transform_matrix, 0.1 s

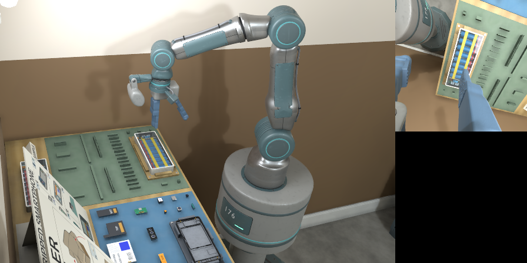R 346 -269 139, 0 0 -100, 93 -37 0, 90. Base. Camera 1198 658 958, -63 -55 -55, -71 69 13
matrix: 0.370 0.929 0.002 0.346 0.929 -0.370 0.005 -0.269 0.005 0.000 -1.000 0.139; gripper: 0.090
base: 0.000 0.000 0.000

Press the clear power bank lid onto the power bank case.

done
